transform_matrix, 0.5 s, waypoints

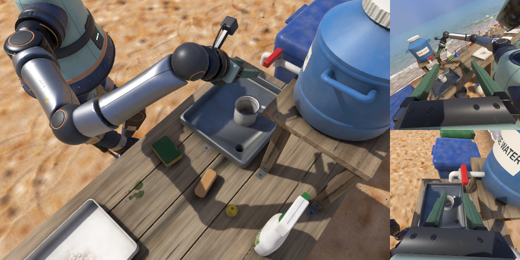R 611 -324 336, 61 50 -61, 64 -77 0, 39. L 252 113 539, 26 -93 -25, -95 -20 -23, 80. Camera 478 -798 807, -1 54 -84, 100 -5 -4
right matrix: 0.471 0.637 0.610 0.611 0.391 -0.771 0.503 -0.324 0.791 0.001 -0.612 0.336; gripper: 0.039
left matrix: -0.167 -0.951 0.261 0.252 -0.298 -0.204 -0.933 0.113 0.940 -0.234 -0.249 0.539; gripper: 0.080

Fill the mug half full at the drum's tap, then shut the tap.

right matrix: 0.404 0.712 0.574 0.630 0.405 -0.702 0.586 -0.332 0.821 -0.004 -0.572 0.381
left matrix: -0.167 -0.951 0.261 0.253 -0.298 -0.203 -0.933 0.113 0.940 -0.233 -0.249 0.539
